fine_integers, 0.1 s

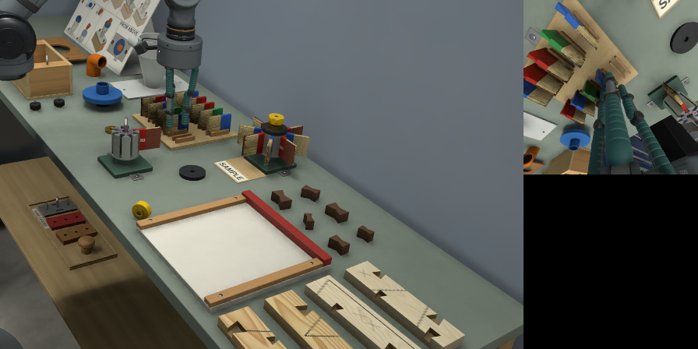R 582 -68 53, -1 0 -100, -2 -100 0, 30. Base. Camera -134 -1292 685, 56 68 -47, 81 -58 12
58186,-6791,5266,31377,-252,-82,2967,0,0,0

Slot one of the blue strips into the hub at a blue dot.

58198,-6792,4937,31437,-239,25,868,0,-6,-2
